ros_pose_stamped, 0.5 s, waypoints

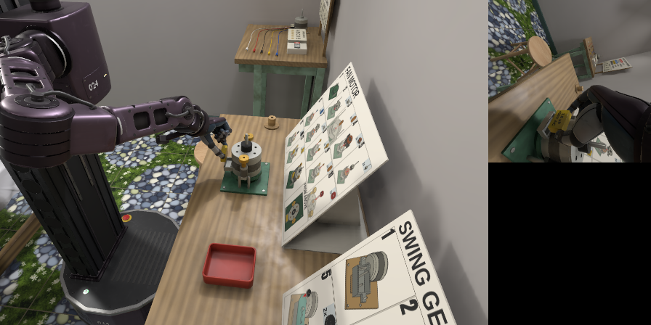R 467 -83 93, 50 0 -87, 0 100 0, 21, tips 13 15 104, 13 61 105, 5 37 59, -8 34 52, -18 33 47. Base. Camera 603 -724 578, -10 77 -63, 99 13 0
pose: {position: {x: 0.4673, y: -0.0829, z: 0.0929}, orientation: {x: -0.002, y: 0.966, z: 0.001, w: 0.259}}
gripper: {position: 0.0210}
thumb: {thumb_x: 0.0127, thumb_y: 0.0151, thumb_z: 0.1045}
index: {index_x: 0.0126, index_y: 0.0607, index_z: 0.1051}
middle: {middle_x: 0.0054, middle_y: 0.0365, middle_z: 0.0588}
ring: {ring_x: -0.0082, ring_y: 0.0341, ring_z: 0.0524}
little: {little_x: -0.0178, little_y: 0.0334, little_z: 0.0471}
base: {forward: 0.0000, left: 0.0000, turn_left: 0.000}

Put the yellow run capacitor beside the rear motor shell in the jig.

pose: {position: {x: 0.4709, y: -0.0826, z: 0.0864}, orientation: {x: 0.009, y: 0.929, z: 0.041, w: 0.368}}
gripper: {position: 0.0050}
thumb: {thumb_x: 0.0133, thumb_y: 0.0241, thumb_z: 0.1032}
index: {index_x: 0.0134, index_y: 0.0516, index_z: 0.1034}
middle: {middle_x: 0.0054, middle_y: 0.0365, middle_z: 0.0548}
ring: {ring_x: -0.0082, ring_y: 0.0344, ring_z: 0.0486}
little: {little_x: -0.0179, little_y: 0.0344, little_z: 0.0444}
base: {forward: 0.0001, left: 0.0000, turn_left: 0.000}
